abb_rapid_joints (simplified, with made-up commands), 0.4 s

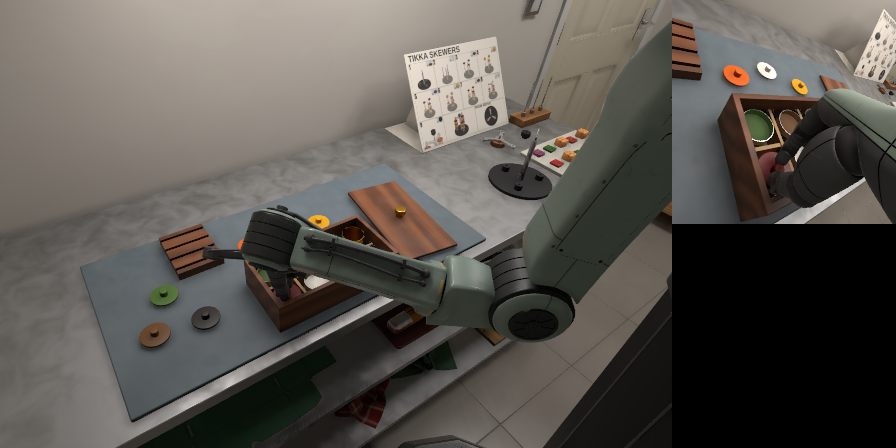R joints -12 3 99 -38 -101 85, 510 -35 82, 0 0 -100, 16 -99 0, 2, tips 19 41 148, 22 70 149, 9 54 75, -13 51 68. Torso joints 825. Base. Camera 255 468 704, 24 -73 -64, -94 -35 5
MoveAbsJ [-12.0,2.8,99.4,-37.9,-101.2,84.6], v10, fine, tool0;
g_MoveTo 1.9;
Set_thumb [19.2,41.3,148.2];
Set_index [21.5,70.1,149.3];
Set_middle [8.6,54.5,75.5];
Set_ring [-13.3,51.3,67.7];
Set_torso [825.4];
Set_base [0.0,0.0,0.0];

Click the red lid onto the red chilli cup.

MoveAbsJ [-11.9,2.9,97.7,-37.6,-99.9,85.4], v20, fine, tool0;
g_MoveTo 0.0;
Set_thumb [20.8,47.2,146.5];
Set_index [22.2,65.6,148.2];
Set_middle [8.6,54.5,75.4];
Set_ring [-13.3,50.6,67.3];
